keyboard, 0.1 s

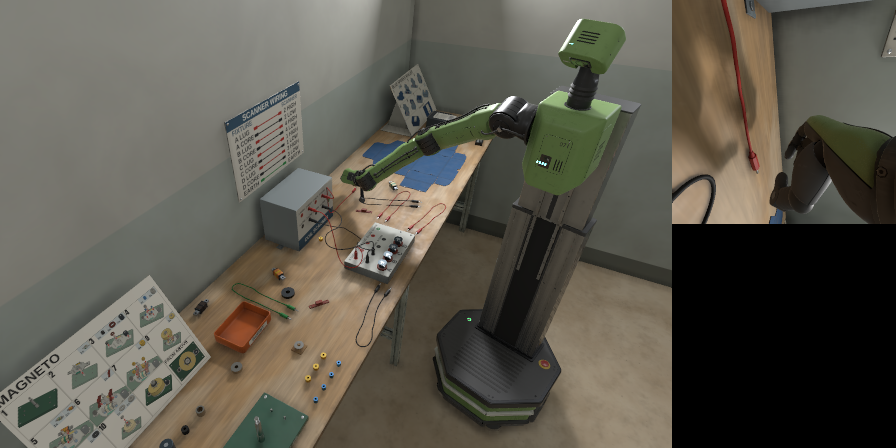R 71 1010 1637, 31 58 75, -90 -8 43, 12, tips 18 27 107, 17 66 108, 6 43 74, -10 40 66. Base. Camera 1059, -1 61 79, 100 1 0

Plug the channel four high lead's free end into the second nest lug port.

> f3 s1 k1 l1
